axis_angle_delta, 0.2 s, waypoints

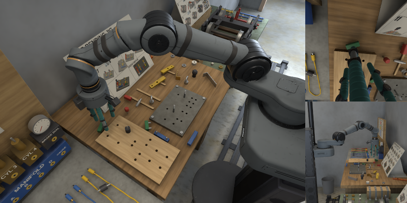R 653 153 86, -2 0 -100, 61 -79 -1, 63. Base. Camera 298 487 741, 25 -58 -77, -93 -37 -2

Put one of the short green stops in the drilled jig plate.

position: 3.7 0.7 -1.0; rotation: 0.01 -0.19 0.98 4.3; gripper: 6.6
base: 0.0 0.0 0.0
